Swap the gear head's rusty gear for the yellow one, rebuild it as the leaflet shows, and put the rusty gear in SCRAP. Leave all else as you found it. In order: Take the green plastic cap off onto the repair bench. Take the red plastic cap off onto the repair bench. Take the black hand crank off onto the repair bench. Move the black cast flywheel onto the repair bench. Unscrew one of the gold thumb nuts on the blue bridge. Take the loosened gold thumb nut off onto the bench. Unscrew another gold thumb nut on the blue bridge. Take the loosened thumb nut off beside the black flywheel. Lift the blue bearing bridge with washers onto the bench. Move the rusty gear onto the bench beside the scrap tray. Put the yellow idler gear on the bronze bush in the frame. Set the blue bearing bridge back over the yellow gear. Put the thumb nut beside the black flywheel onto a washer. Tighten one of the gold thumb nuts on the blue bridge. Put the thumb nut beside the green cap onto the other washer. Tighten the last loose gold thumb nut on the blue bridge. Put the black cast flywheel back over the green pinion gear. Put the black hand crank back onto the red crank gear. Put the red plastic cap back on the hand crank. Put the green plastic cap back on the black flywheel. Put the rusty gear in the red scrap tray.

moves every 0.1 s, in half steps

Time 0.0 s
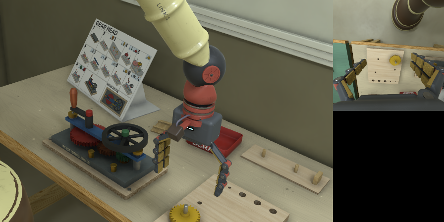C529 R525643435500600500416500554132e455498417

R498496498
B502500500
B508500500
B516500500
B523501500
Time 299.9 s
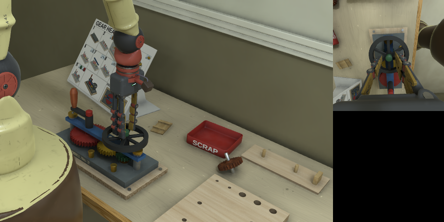C529 R484662519501600500436500424042e452503477

hold
hold
R499490496
R500476498
R508458498500500498500
R520444500494502493500
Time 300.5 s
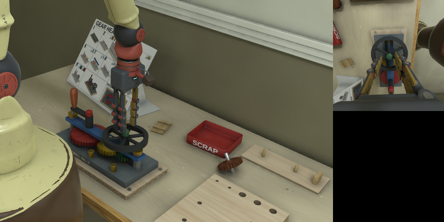C529 R485656519502600499435501424042e450500474

R544450506491502488500
R575478514488502484500
R597506519486504483500
R605524522486504483500
R607528521485504481500
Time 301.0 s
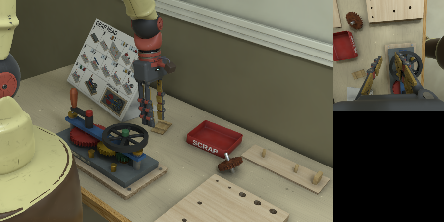C529 R508655524516598488433501425042e456504480

R607528519485504481500
R604528518487504480500
R604530518487504478500
R605530520485504479500
R605530520485502479500
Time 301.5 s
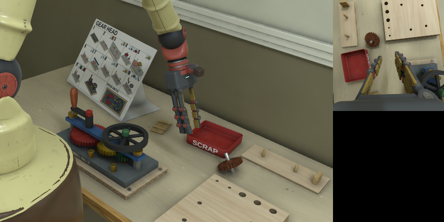C529 R537663530531591473431502428042e469520493

R601530520485502481500
R596530517487504480500
R581532515490502482500
R557538508491500486500
R534534505493500489500
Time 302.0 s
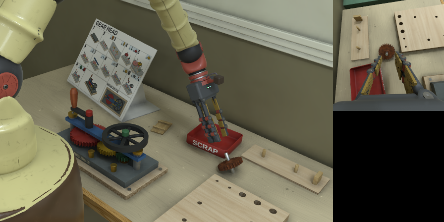C529 R558672535542583463429504429042e480539503

R515526501496500493500
R502516500499500494500
hold
hold
hold
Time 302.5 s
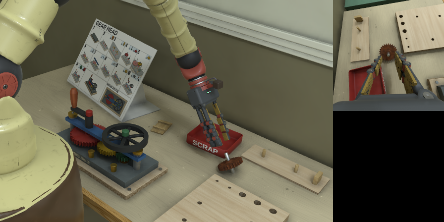C529 R559675535544581462429505429042e481544505

hold
R503504495498498502490
R505510493497494503500
R506514492493488506500
R508516492492484508500
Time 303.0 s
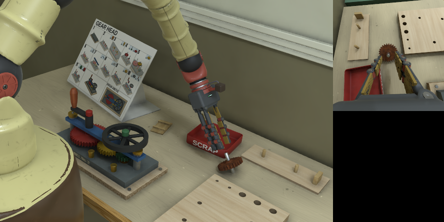C529 R561678534544581461434500425042e482546506

R510518490492482508500
R511524487492484508500
R513526485495490503500
R515526484
R510520488
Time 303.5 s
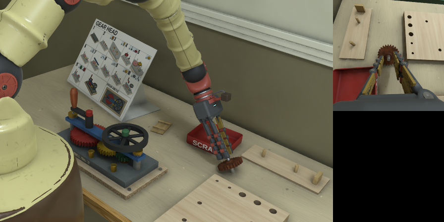C529 R565686531544581461441493419032e486552506

R506508492
R501502494
hold
hold
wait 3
R496496499
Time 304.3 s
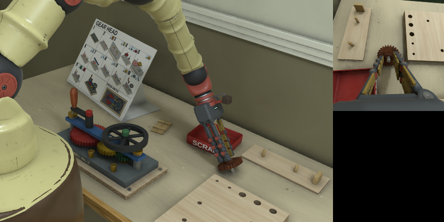C529 R565687530544581461441493419032e487553506

hold
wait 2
R500496498500500500468
hold
hold
R498496498
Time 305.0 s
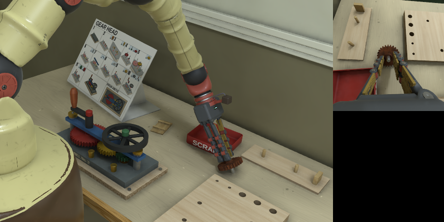C529 R565687530544581461441493419027e486553506

hold
hold
hold
hold
hold
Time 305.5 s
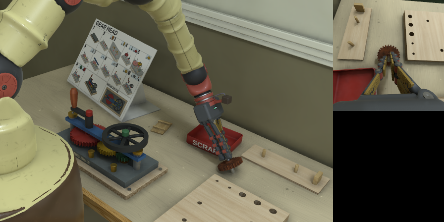C529 R565687530544581461441493419010e486553506

hold
R500496498502500502500
R501494496505500505500
R505492493511500512500
R508490490517500519500
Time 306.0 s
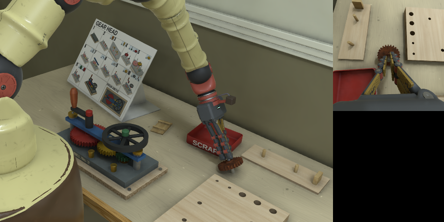C529 R566686530540584465442494419009e488551503

R511488487520500524500
R513490485522500526500
R513490485524500525500
R515490484524500525500
R515486484524502525500
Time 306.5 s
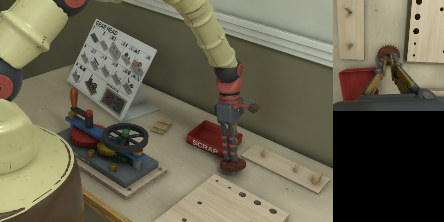C529 R570684526515598486443497418009e497544492

R515480484524502525500
R511472487519500520500
R508468492516498515500
R503458505510500508500
R497446523
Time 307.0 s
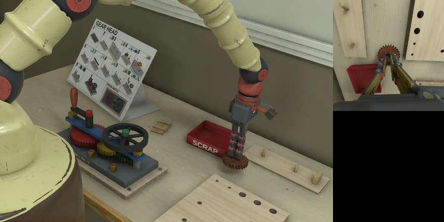C529 R572678525500600501443500418009e503542483

R489442550500504500500
R478454577498506500500
R474464594500506500500
R474468602500506500500
R475472598502506500500
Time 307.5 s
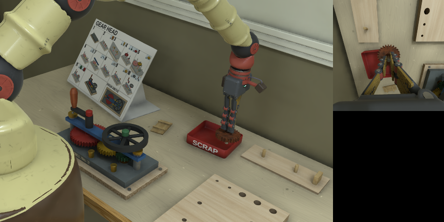C529 R567669548500600499438499421009e498541493

R475476592502504500500
R476486575502504500500
R482502557502504500500
R487516534
R495516513
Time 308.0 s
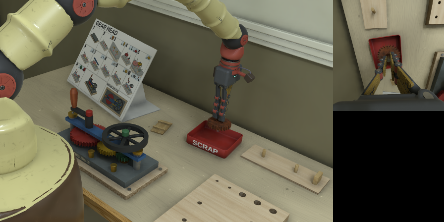C529 R563670564500600500436500423009e495548502

R498506500
R497498497500502500500
hold
hold
hold
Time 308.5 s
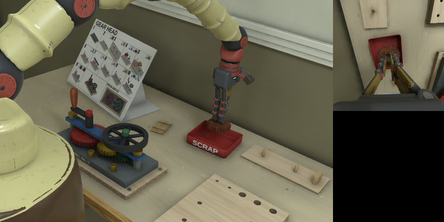C529 R563671564499600500435500424009e495549503

R500502500
R504512501
R506524501
R506530501500498498500
R500528500499498496500
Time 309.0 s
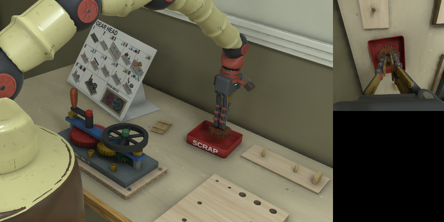C529 R565679565500600499436499423009e497555504

R496518501496500493500
R491510504491500488500
R485510507486500483500
R482510510483500477500
R480510513478500476500
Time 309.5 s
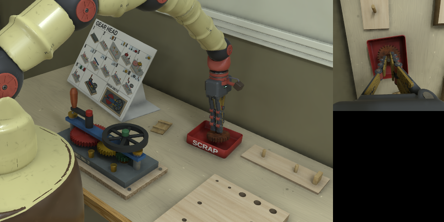C529 R562683567515598488436500423009e492557510

R480508513478500474500
R480510511478500474500
R481510508480500476500
R485510505483500479500
R489510505486500483500
